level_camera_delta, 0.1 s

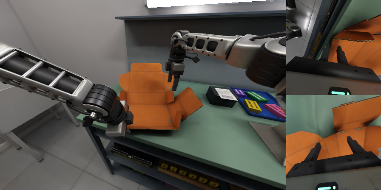R 155 242 456, 0 100 0, 0 0 -100, 85. L -62 331 247, 17 93 33, 1 -34 94, 23. Base. Head 0 34. Camera 1240, 0 57 82, 100 0 0

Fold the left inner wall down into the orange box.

R500500501501502500500 L501500501500500500477 B500500500 E500499
